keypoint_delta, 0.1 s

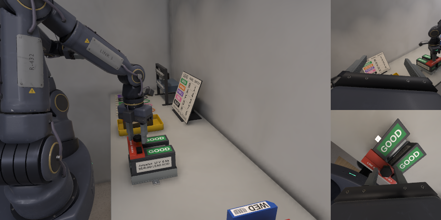R -112 348 661, 0 100 0, 88 0 -47, 45. L -346 72 1043, 99 7 -13, -15 39 -91, 110. Camera 484, -1 35 94, 100 4 0

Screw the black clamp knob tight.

R501500500492500471507500528 L500500500
